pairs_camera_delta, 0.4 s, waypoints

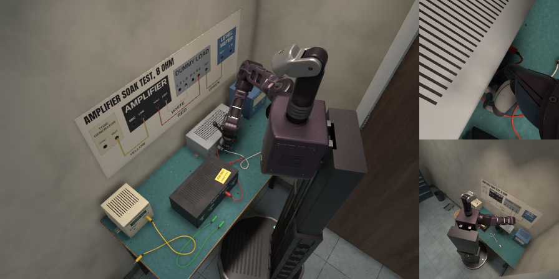R 52 50 1491, -50 73 47, 56 -14 82, 2, tips 11 29 89, 15 50 92, 5 38 52, -9 36 47, -18 35 42. Base. Camera 1234, -2 -63 -78

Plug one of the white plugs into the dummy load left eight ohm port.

position x=-11 y=-5 z=+3 rotation rx=+0.3 ry=-0.5 rz=+0.1 grip=-2 thumb thumb_x=+5 thumb_y=+18 thumb_z=-11 index index_x=+4 index_y=-19 index_z=-13 middle middle_x=+0 middle_y=+0 middle_z=+0 ring ring_x=+0 ring_y=-1 ring_z=+0 little little_x=+0 little_y=+0 little_z=+0 | base forward=+0 left=+0 turn_left=+0.0
